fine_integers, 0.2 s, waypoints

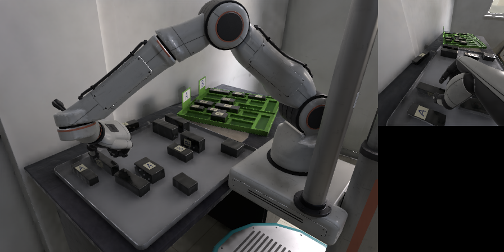R 549 398 77, 51 2 -86, 5 -100 0, 21, tips 21 37 176, 22 97 178, 9 61 105, -14 57 93, -30 55 85. Camera -192 733 573, 62 -63 -46, -71 -70 0
54927,39834,7746,-30205,-844,-8211,2100,2110,3682,17606,2159,9691,17783,933,6133,10488,-1428,5747,9347,-3022,5507,8471

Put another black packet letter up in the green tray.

55108,39791,7443,-30183,-821,-8098,2503,2110,3382,17606,2159,9891,17783,914,6105,10478,-1437,5780,9344,-2977,5499,8479
